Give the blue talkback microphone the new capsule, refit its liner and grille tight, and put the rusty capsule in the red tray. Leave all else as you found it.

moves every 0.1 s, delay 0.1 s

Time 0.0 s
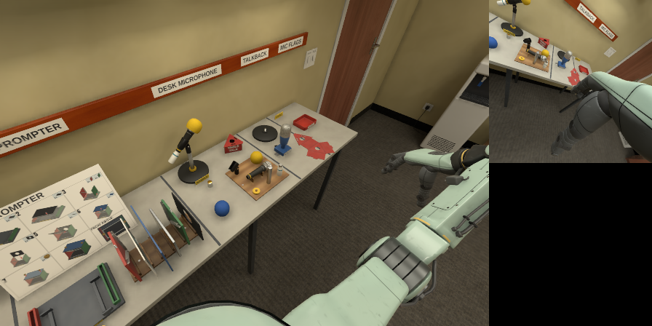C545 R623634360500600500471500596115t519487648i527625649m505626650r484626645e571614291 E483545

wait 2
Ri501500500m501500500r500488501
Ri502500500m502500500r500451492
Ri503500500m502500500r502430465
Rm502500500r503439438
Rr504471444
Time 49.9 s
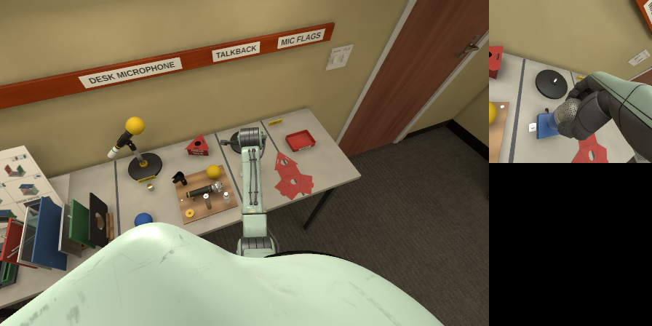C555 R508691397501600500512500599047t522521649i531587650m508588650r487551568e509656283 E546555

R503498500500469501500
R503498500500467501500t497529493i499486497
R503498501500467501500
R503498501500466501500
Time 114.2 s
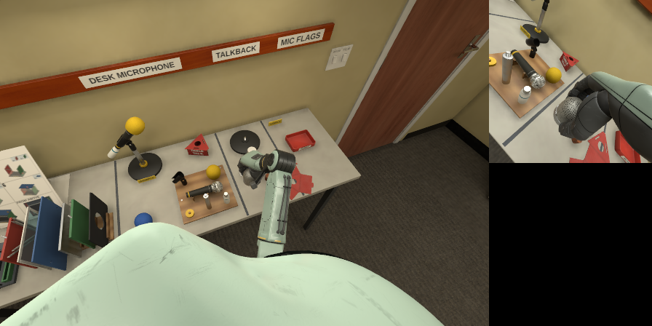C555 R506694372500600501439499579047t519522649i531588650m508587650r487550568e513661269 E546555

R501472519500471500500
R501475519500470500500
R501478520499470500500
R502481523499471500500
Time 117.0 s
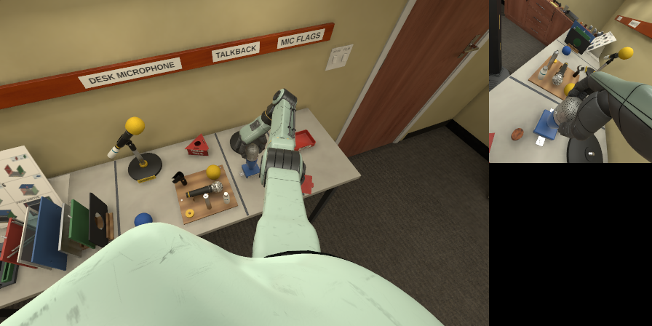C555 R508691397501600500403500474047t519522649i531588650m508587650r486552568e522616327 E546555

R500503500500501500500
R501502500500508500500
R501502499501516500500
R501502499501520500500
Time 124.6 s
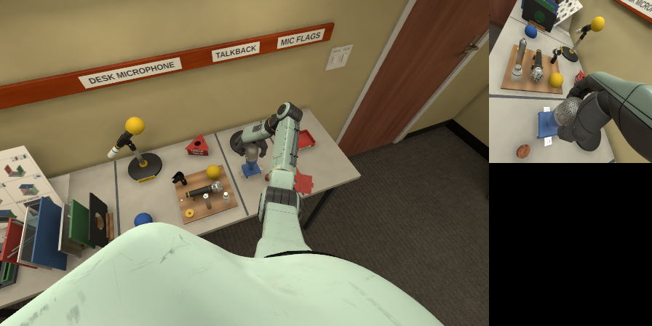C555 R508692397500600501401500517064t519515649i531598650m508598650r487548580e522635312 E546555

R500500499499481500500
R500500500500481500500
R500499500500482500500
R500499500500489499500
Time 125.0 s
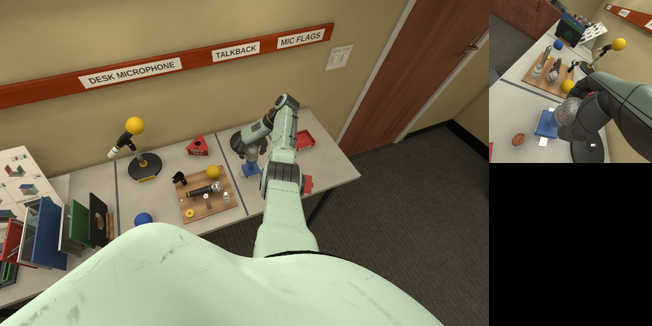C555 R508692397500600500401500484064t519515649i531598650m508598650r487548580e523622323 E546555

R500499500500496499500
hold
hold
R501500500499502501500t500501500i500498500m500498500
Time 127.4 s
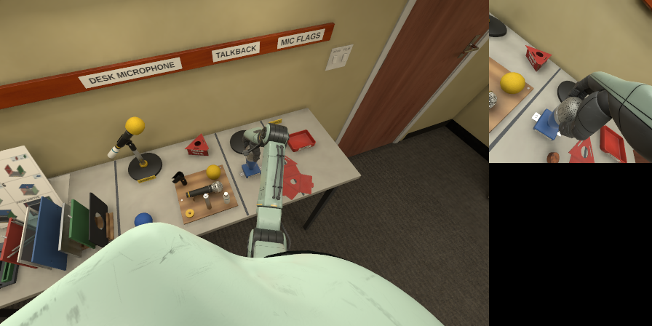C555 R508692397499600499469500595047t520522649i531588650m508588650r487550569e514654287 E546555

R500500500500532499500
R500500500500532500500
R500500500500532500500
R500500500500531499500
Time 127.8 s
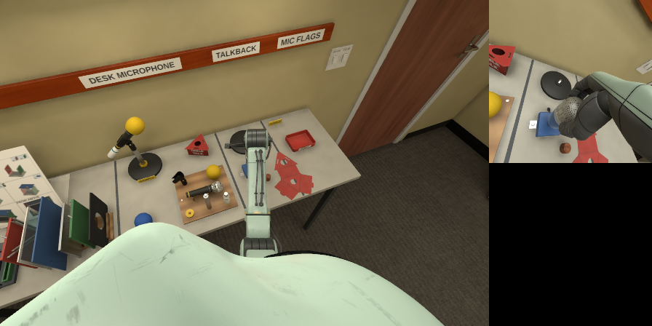C555 R508692397499600500518500598047t519522649i531588650m508589650r487552568e508656283 E546555

R500500500499532499500
R500500500499533500500
R500500500500534500500
R500500500500536500500
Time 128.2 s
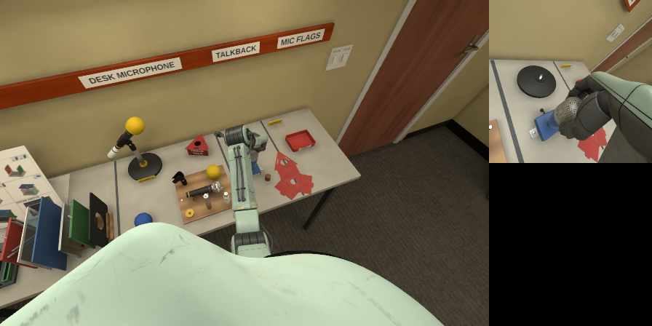C555 R508692397500600500568500573047t519522649i531588650m508589650r487552568e501653289 E546555

R500500500499537500500
R500500501499538500500
R500500501499538500500
R500500500499535500500
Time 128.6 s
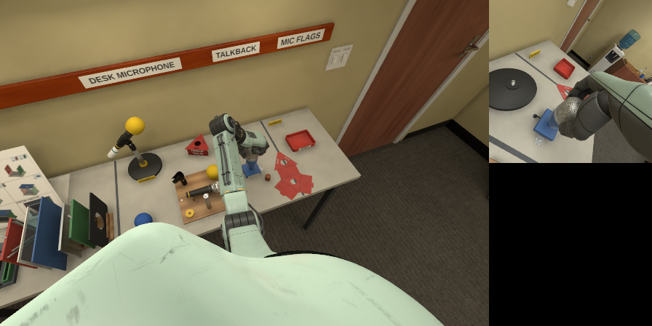C555 R508692397500600500595500531047t519522648i531588650m508588650r487552568e497646300 E546555

R500500500499533500500
R500500500500530500500
R501500500500523500500
R501500500499518501500
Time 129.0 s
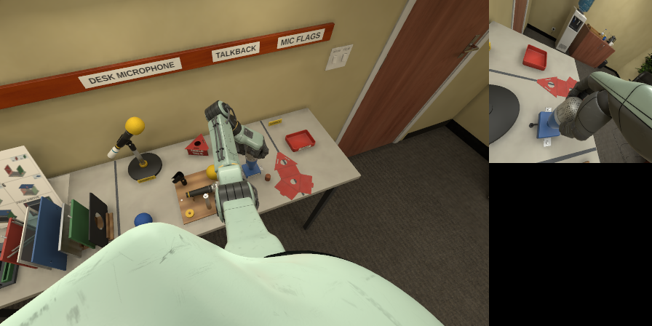C555 R508692397501600500597499476047t519522648i531588650m508589650r487552568e493630317 E546555

R500500500500516501500
R500500500500516500500
R500500500500517500500
R500500500500514501500
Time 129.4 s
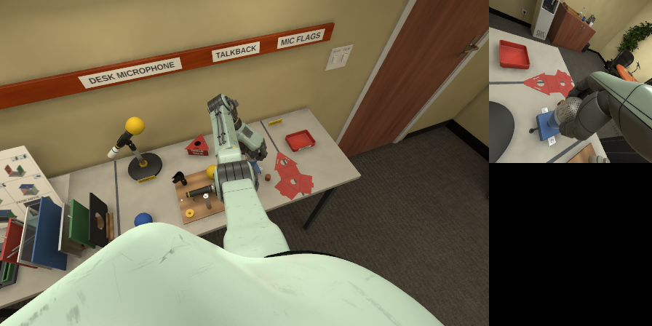C555 R508692397500600500589500454047t519522648i531588650m508589650r487552568e493622324 E546555

R501499500500507501500
hold
hold
R500500500500499500500t502517497i499491498m500492497
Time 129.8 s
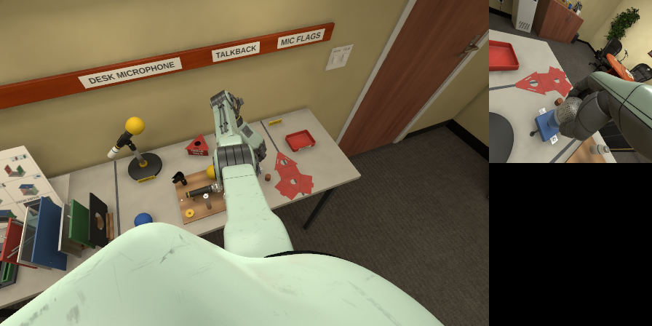C555 R508692397500600500582500443047t519522648i531588650m508589650r487552568e494614328 E546555

Rt500503500i500498500m500498500
R500500500500498500500t500499500i500501500m500501500
hold
R500500500500498500500t500500499i500501500m500501500
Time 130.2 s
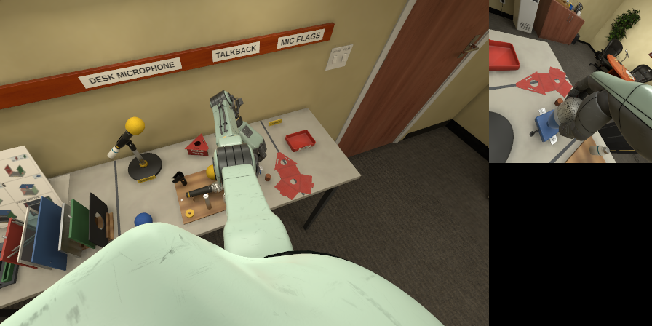C555 R508692397500600500583500444050t519521649i531589650m508589650r487552568e494615328 E546555

R500500500500497500500t500499500i500501500m500501500
R500500500500491500500t500497500i500504500m500504500
R500500500500484500500t500493500i499508500m500508500r500498505
R500500499500481500500t500495500m500508499r500499506
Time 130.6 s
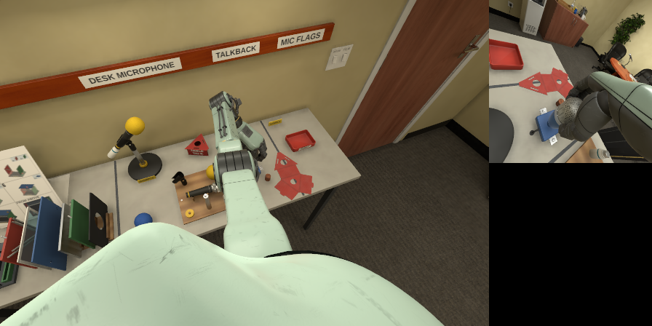C555 R508692397500600500587500451054t519519648i531591650m508592650r487552568e494619325 E546555

R500500499500481500500i500504500m500504500r500499506
R500500500500481500500t501500500r500499506
R500500500500476500500m500499500r500498505
R500501500501470500500r500499504
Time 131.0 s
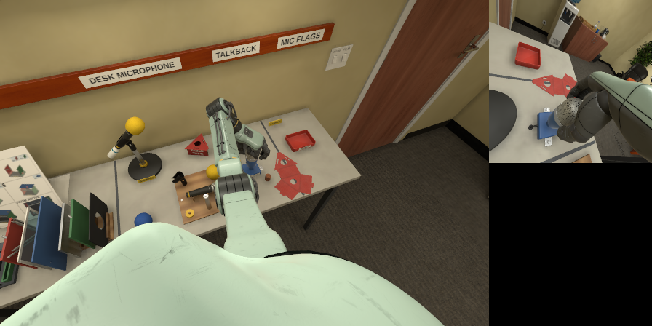C555 R508692397500600499598500478065t519514648i531598650m508599650r487550575e494632315 E546555

R500501499501467500500
R500500499500465500500r500500501
R501500499500463500500
R501500500501462500500
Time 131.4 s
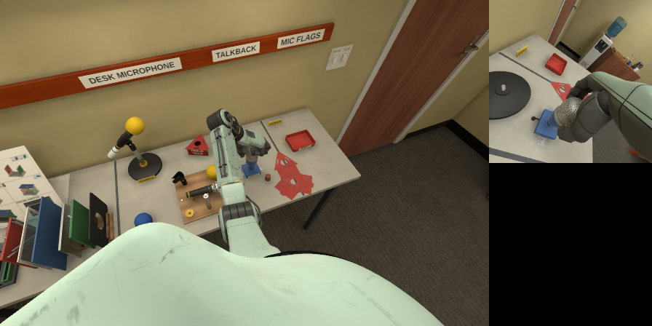C555 R508692397500600499596500528065t520515648i531598650m508598650r487549579e497645301 E546555

R500501500501463501500
R500501500500464501500
R500500500500465500500
R500500500501467500500
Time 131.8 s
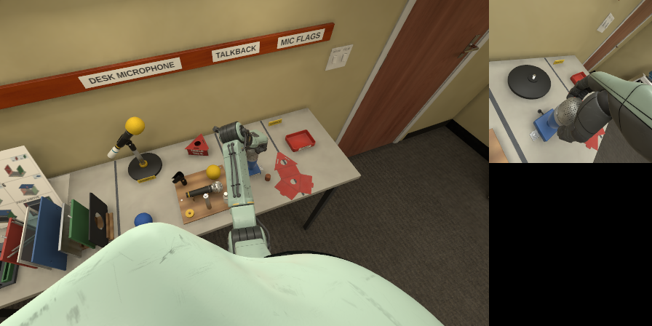C555 R508692397500600499565501576065t520515648i531598650m508598650r487549579e502653288 E546555

R500501500501468501500
R500501500500468501500
R500501500500468501500
R500500500500469501500
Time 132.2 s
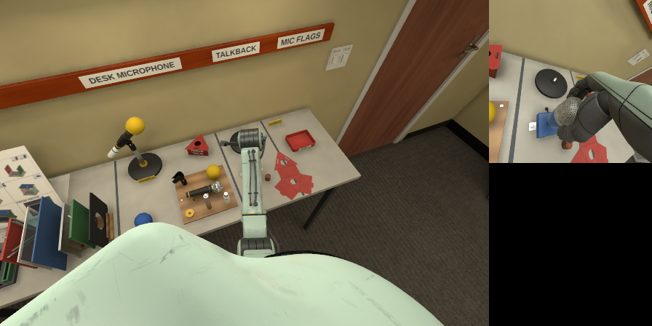C555 R508692397501600500519500598065t520515648i531598650m508598650r487549579e508656283 E546555

R501500501500469501500
R500500501499468501500
R500501500499467501500
R500500500499467501500
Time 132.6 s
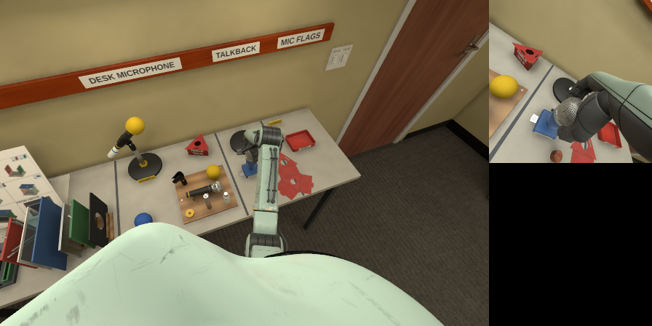C555 R508692397501600500470500595065t520515648i531598650m508598650r487549579e513654286 E546555

R501500500499466501500
R501500500499465501500
R500500500499464501500
R500500500499465501500
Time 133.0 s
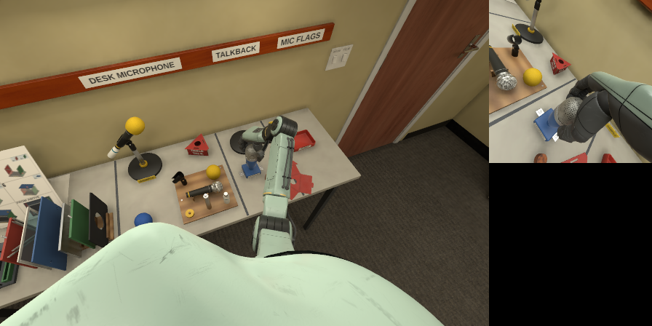C555 R508692397501600500421500562065t520515648i531598650m508598650r487549579e520645300 E546555

R500500501499466501500
R500499500499467500500
R500498500500472500500
R500499500500478500500
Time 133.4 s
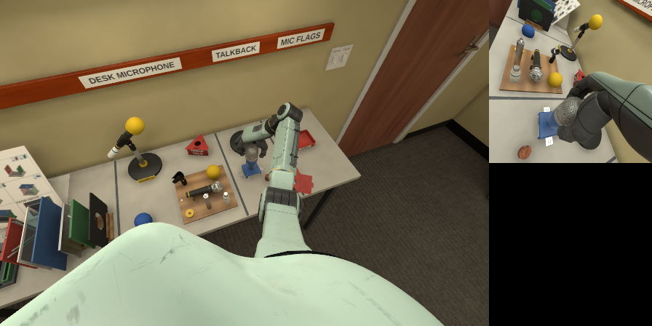C555 R508692397500600500401500515065t520515648i531598650m508598650r487549579e523632315 E546555

R500500500499481500500
R500500500499481500500
R500499500500481500500
R500499500500486500500
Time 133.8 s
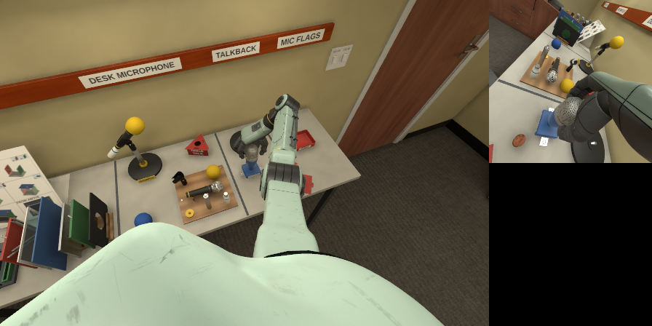C555 R508692397500600499401500487065t520515648i531598650m508598650r487549579e523623323 E546555

R500499500500494500500
hold
hold
hold
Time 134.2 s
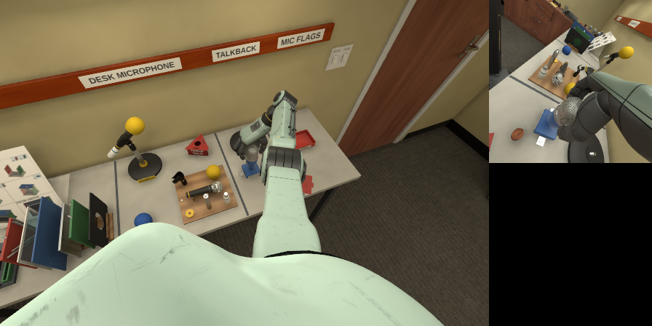C555 R508692397500600500403500475065t520515648i531598650m508598650r487549579e523616327 E546555

R500501500500501500500t500502500i500498499m500498500
R500500500500502500500t500505500i500495499m500495500
Ri500495500
R500500499500501500500t500505500i500495500m500495500
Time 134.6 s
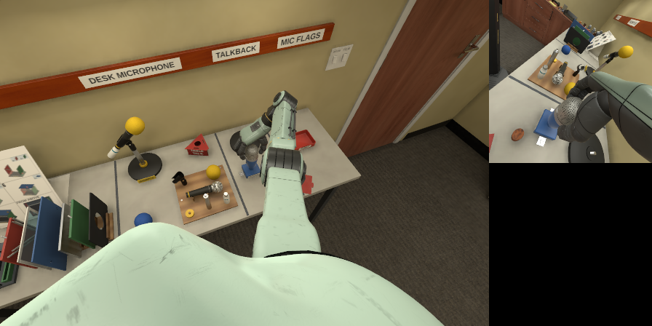C555 R508692397500600500403500476061t520516648i531596649m508596650r487549579e523617327 E546555

R500500499500502500500t500504500i500496500m500495500
R500500500500503500500i500495500m500495500
R500501500500510500500t500498500i500496500m500495500
R501500500500518500500t500500501i500501500m500499500
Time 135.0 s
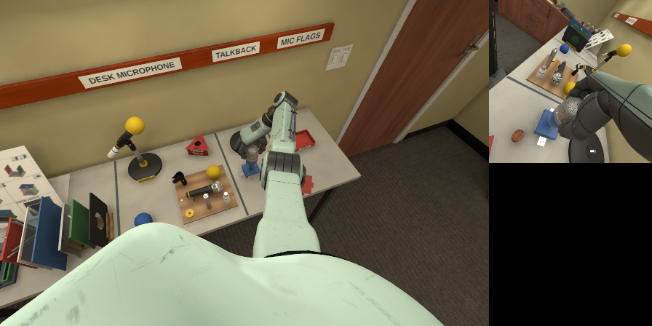C555 R508692397500600500402500479051t519520648i531590650m508590650r487549579e523619325 E546555

R501500499500521500500t501511499i499497500m500496499r500500499
R501500500500521500500t502522496i499491498m500491497r500500496
R500501500500523500500t502529494i498486498m499487496
R500501500500529500500t502526494m499486496r500500496
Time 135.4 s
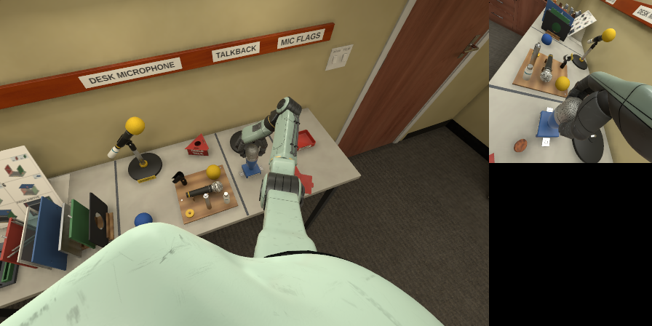C555 R508692397500600499400500509049t519522649i531590650m508590650r487549578e523631316 E546555

R500500500500533500500t502528493i498485497m500485496r500500497
R500500500501535500500m500485496r500500497
R500500500501536499500r500500497
R500500500500536499500r500501497
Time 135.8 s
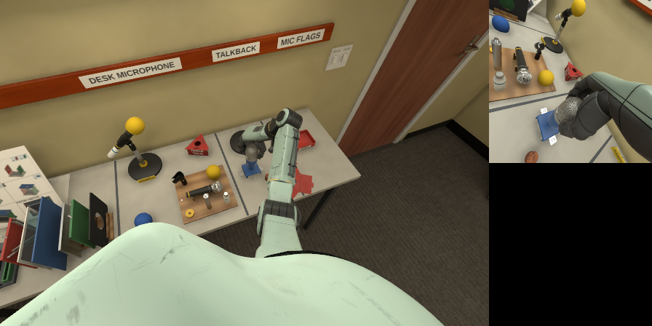C555 R508692397500600500420500560047t520523649i531589650m508589650r487549573e519647298 E546555

R500500500500535500500
R500500500500534500500t501528493r500501497
R500500500500533499500
R500500500500532499500
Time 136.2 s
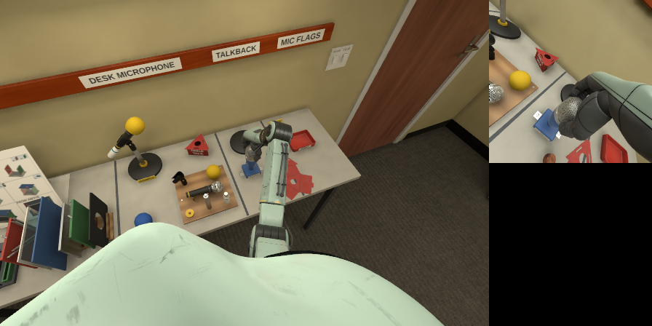C555 R508692397499600499457500590047t520522649i531589650m508588650r487550570e515653289 E546555

R500500500500532500500r499502499
R500500500500532500500
R500500500500532499500
R500500500500532499500
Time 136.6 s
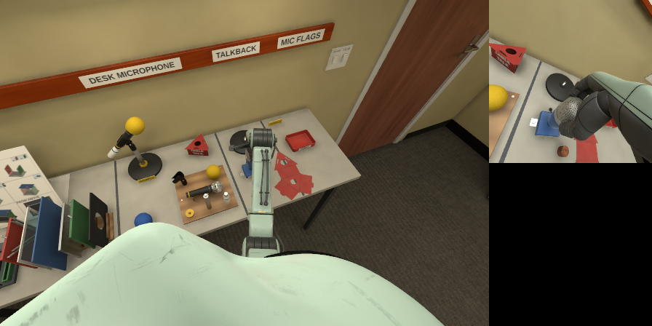C555 R508692397499600500512500599047t519522649i531589650m508588650r486552568e508656283 E546555

R500500500500532500500
R500500500500532500500
R500500500499533499500
R500500500499534499500
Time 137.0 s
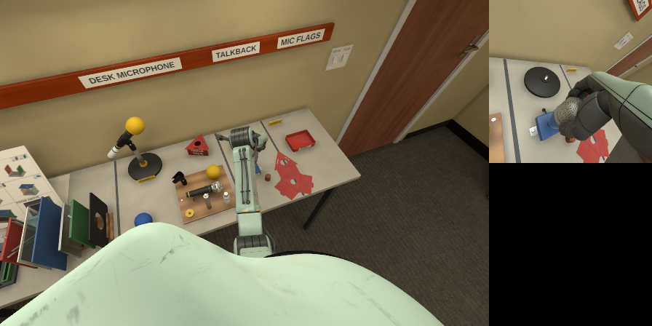C555 R508692397499600500553500585047t519522648i531589650m508588650r486552568e504655285 E546555

R500500500500535500500
R501500500500537500500
R500500500499538500500
R500500500499538500500
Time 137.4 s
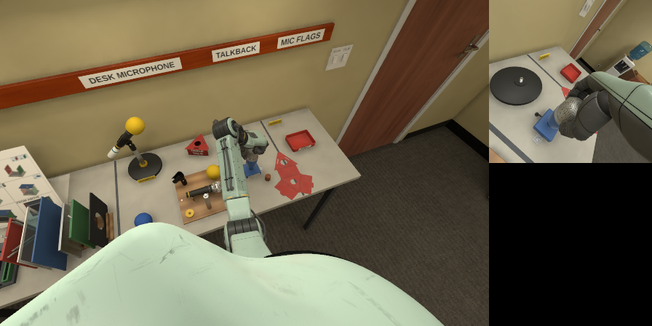C555 R508692397500600501589500545047t519522648i531588650m508588650r486552568e498649296 E546555

R500500500499535500500
R500500500499533500500
R500500500500530500500
R501500500500523500500
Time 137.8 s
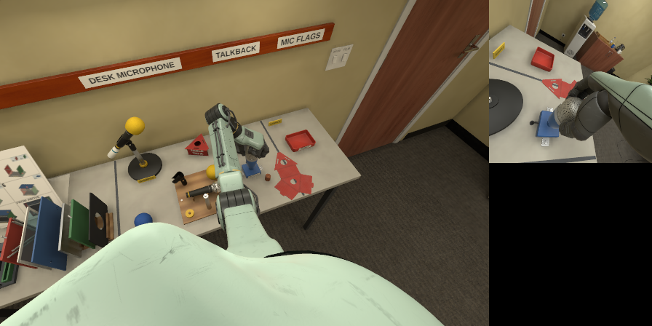C555 R508692397500600500600500491047t519522648i531589650m508588650r486552568e494636311 E546555

R500500500500517500500
R500500500500516500500
R500500500500516501500
R500500500499516501500
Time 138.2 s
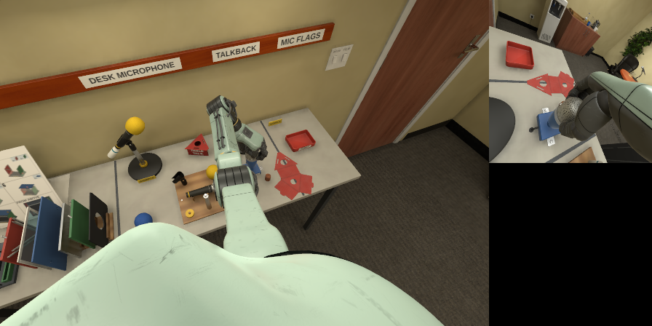C555 R508692397501600500592500460047t519522648i531588650m508588650r486552568e493625321 E546555

R500500500499514500500
R500500500500508500500
hold
hold
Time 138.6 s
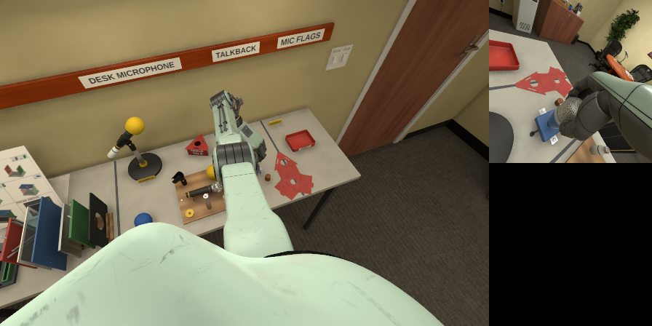C555 R508692397500600500582500443047t518522648i531588650m508589650r486552568e494613329 E546555

Rt503525495i499487498m500487497
R500500500500498500500t501512498i499494499m500494498
Rt499500500i499500500m500500501
R500500500500498500500t499499500i500501500m500501500
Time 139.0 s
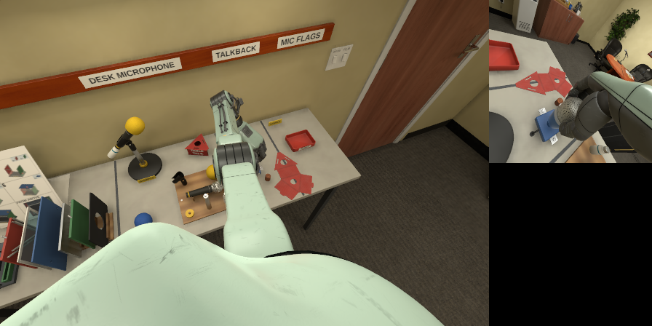C555 R508692397500600500583500444048t519522648i531589650m508589650r486552568e494615328 E546555

hold
R500500500500497500500t499500500i500501500m500501500
R500500500500491500500t500499500i500502500m500502500
R500500500500484500500t500495500i500506500m500506500r500499502
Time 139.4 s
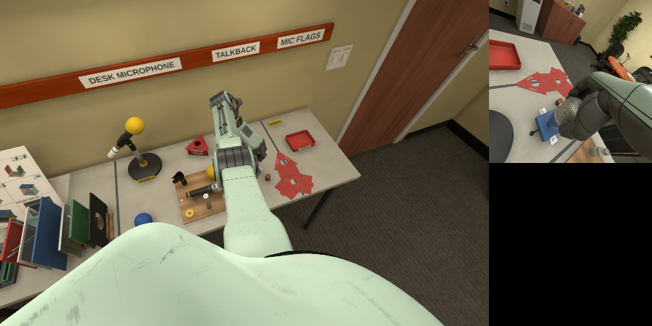C555 R508692397500600500586500448052t518520649i531591650m508591650r486552568e493619325 E546555

R500500499500482500500t501493500i500507500m500508499r500498506
R500500499500481500500t501495500i500505500m500506499r501497508
R500500500500481500500t501498500m500502500r501498508
R500501500501477500500r500499506
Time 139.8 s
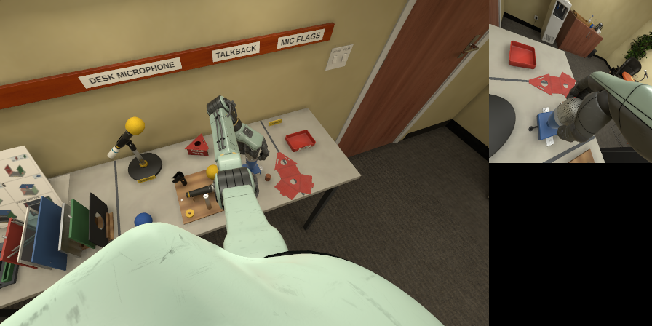C555 R508692397500600499596500471064t519514649i531597650m508598650r486550573e494629318 E546555

R500501500501471500500
R500500499500468500500r500500502
R501500499500465500500
R501501499500462500500
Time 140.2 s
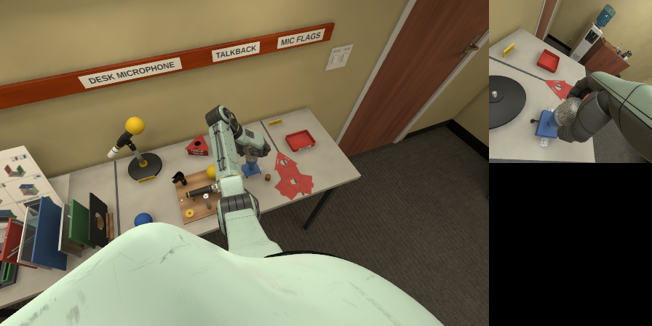C555 R508692397500600499598500520065t520514649i531597650m508598650r486548579e496645301 E546555

R500501500501462500500
R500500500501463501500
R500500499500464501500
R500501500500465500500
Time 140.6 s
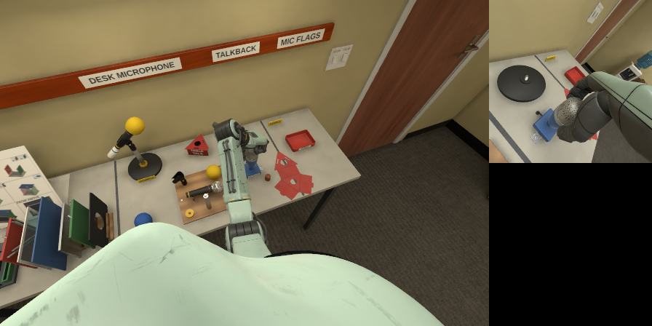C555 R508692397500600499576500565065t520514649i531597650m508598650r487548580e501652291 E546555

R500501500501467501500
R500501500501468501500
R501500500500468501500
R500500500500469501500
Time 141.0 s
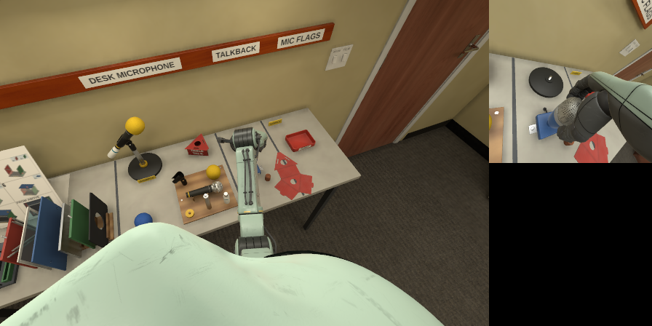C555 R508692397501600500526500596065t520514649i531597650m508598650r487548580e508656283 E546555

R500500501500469501500
R500501501500468501500
R500500501500468501500
R500501500499468501500
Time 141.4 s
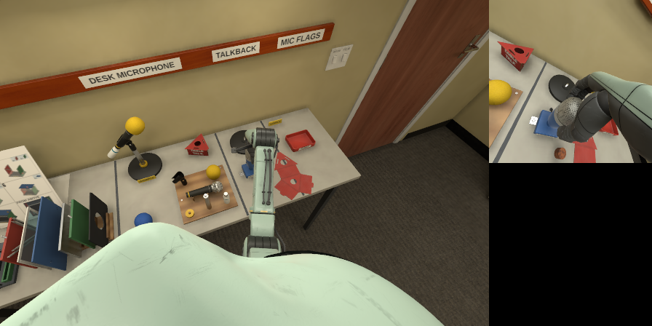C555 R508692397501600500484500599065t520514649i531597650m508598650r487548580e511655285 E546555

R500501500499467501500
R501500500499466501500
R501500500499465501500
R500500500499464501500
